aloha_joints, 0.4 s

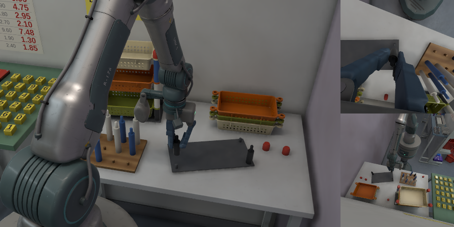R joints 0 39 114 0 27 -16, 522 1 105, 0 0 -100, -28 96 0, 19. Torso joints 253. Base. Camera -262 -369 849, 73 36 -59, 45 -89 1
[-0.001, 0.675, 1.997, 0.006, 0.470, -0.283, 0.21, 0.253, 0.000, 0.000, 0.000]

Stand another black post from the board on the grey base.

[0.006, 0.701, 1.990, -0.008, 0.447, -0.260, 0.12, 0.253, 0.000, 0.000, 0.000]
